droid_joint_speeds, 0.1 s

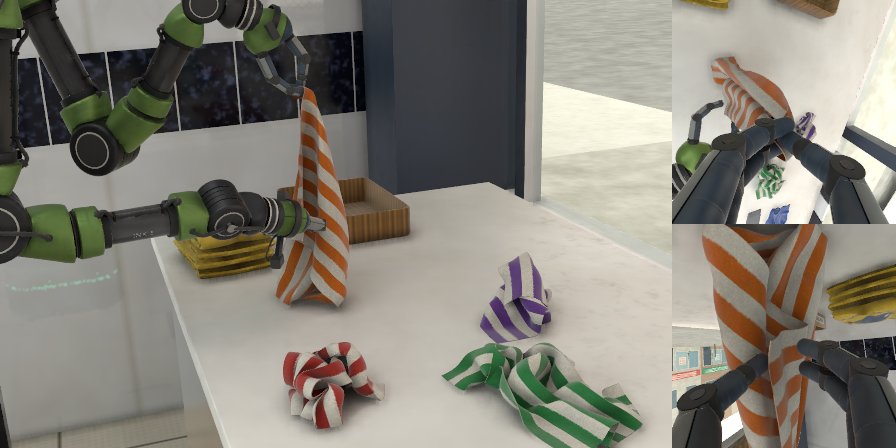R joints -8 -17 106 26 -20 -134, 509 -40 166, 45 79 -42, -87 49 0, 25, tips 0 -21 146, 12 20 147, -12 21 147. L joints -34 15 131 -33 -86 -158, 541 29 411, 43 1 -90, 90 8 43, 0, tips 0 2 144, 12 1 146, -12 -3 148. Torso joints 751. Base. Camera 143 -1486 644, 28 91 -30, 95 -30 -5

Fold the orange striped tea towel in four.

[0.00, 0.00, 0.00, 0.00, 0.00, 0.00, 0.88, 0.000, 0.015, 0.000, 0.000, -0.022, 0.000, 0.000, -0.014, 0.000, 0.00, 0.00, 0.00, 0.00, 0.00, 0.00, 1.00, 0.000, 0.000, 0.000, 0.000, 0.000, 0.000, 0.000, 0.000, 0.000, 0.000, 0.000, 0.000, 0.00]
